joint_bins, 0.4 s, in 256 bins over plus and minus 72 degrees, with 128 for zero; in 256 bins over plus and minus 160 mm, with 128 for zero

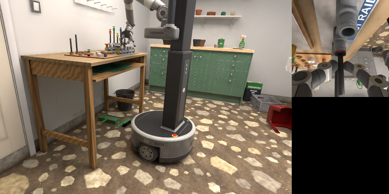R joints -7 55 -44 98 17 116 62, 501 -51 951, -27 68 -68, -95 -32 5, 9, tips 0 -17 175, 30 95 176, 0 15 177, -30 95 176. Torso joints 802. Base. Camera -606 1357 999, 48 -81 -32, -85 -52 5

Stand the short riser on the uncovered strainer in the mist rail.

125 126 127 130 127 129 128 64 128 114 129 128 140 121 128 142 129 128 142 121 129 128 128 128
